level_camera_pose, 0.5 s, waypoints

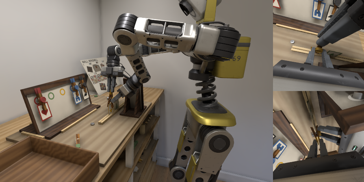R -130 244 865, -6 94 -35, 95 -6 -31, 10. L -109 294 860, -69 68 24, 32 0 95, 24. Base. Camera 406, 1 27 96, 100 -2 0
R468561466494594465595494469010 L473574465431568524532500595024 B500500500

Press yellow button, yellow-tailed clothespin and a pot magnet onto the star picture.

R467563466494594465595494469008 L473575465430568524532500595000
